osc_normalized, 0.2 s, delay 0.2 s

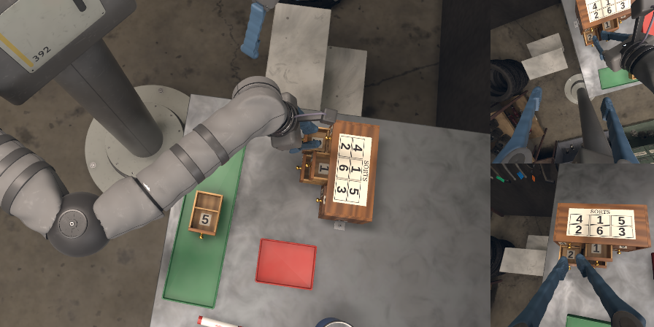R 526 240 942, 30 37 -88, 78 -63 1, 16. L 347 284 1139, 0 0 -100, 19 -98 0, 124. Camera 610 -40 1860, -15 15 -98, 69 72 0

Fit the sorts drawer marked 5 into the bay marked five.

[-0.023, -0.218, 0.026, -0.008, 0.002, 0.221, 0.09, 0.000, 0.000, 0.000, 0.000, 0.000, 0.000, -1.00]
